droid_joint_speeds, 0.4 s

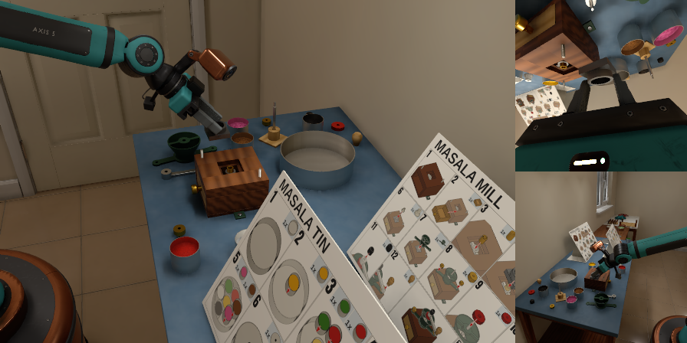R joints 2 -7 119 -27 29 38, 704 -76 146, 64 -25 -73, 37 93 0, 43. Camera 364 -1056 747, 34 74 -58, 91 -41 1

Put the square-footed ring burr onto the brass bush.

[0.31, 0.04, -0.02, 0.35, -0.11, -0.49, 0.70]
